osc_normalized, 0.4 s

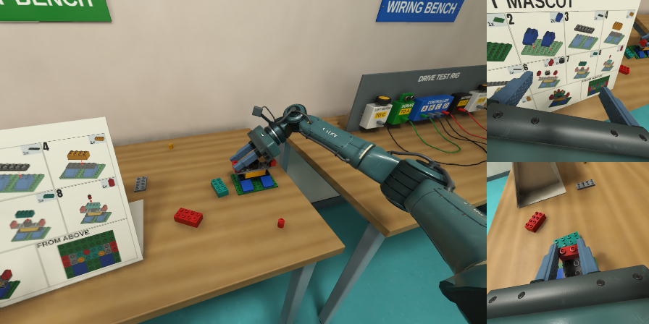R 574 -151 83, 1 84 -55, 100 -1 0, 30. L 372 356 209, 74 -34 -57, -42 -91 -1, 110. Base. Camera 113 -26 414, 79 -25 -57, -30 -95 0

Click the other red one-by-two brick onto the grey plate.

[-0.004, 0.001, -0.021, 0.000, 0.000, 0.000, 0.99, 0.000, 0.000, 0.000, 0.000, 0.000, 0.000, -1.00, 0.000, 0.000, 0.000]
